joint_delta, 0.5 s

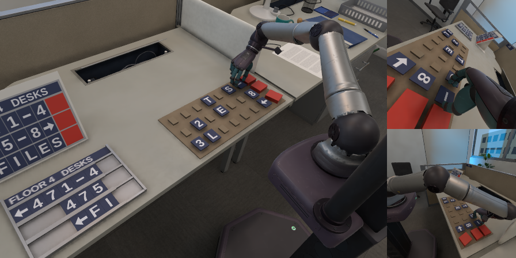R joints 29 75 25 44 9 86 -125, 622 -108 38, -2 5 -100, -26 96 5, 48, tips 15 15 125, 24 78 125, 7 78 125, -10 40 66, -21 40 59. Torso joints 629. Base. Camera -141 657 794, 56 -41 -72, -49 -86 10

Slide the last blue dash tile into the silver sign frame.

R501514499472498518496499t500500500i500500500m500501500r500500500l500500499 B500500500
